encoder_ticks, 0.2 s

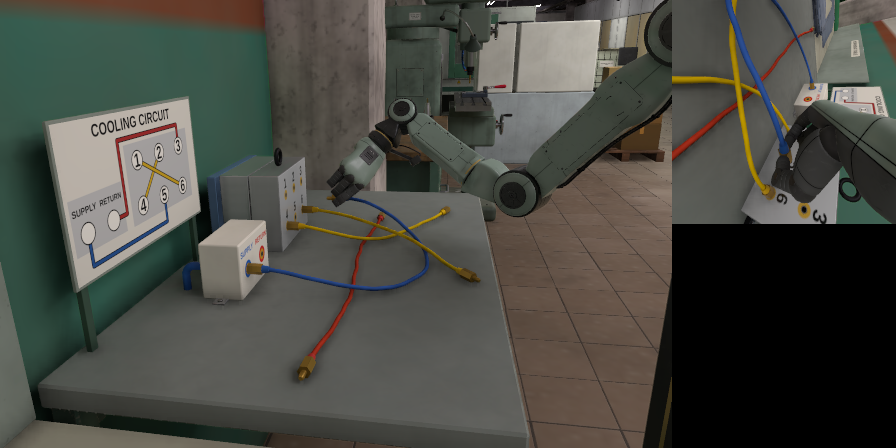R joints -35 35 86 44 -94 -116, 551 502 930, 46 53 -72, -83 54 -13, 5, tips 22 38 128, 24 70 131, 8 54 76, -13 52 67. Torso joints 581. Base. Camera -711 792 1277, 93 -21 -30, -23 -97 -3
1655,2444,3025,2546,981,723,5,22,38,128,24,70,131,8,54,76,-13,52,67,581,0,0,2048

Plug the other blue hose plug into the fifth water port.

1635,2486,2924,2563,986,647,0,25,58,118,28,51,119,8,54,76,-13,52,67,581,0,0,2048
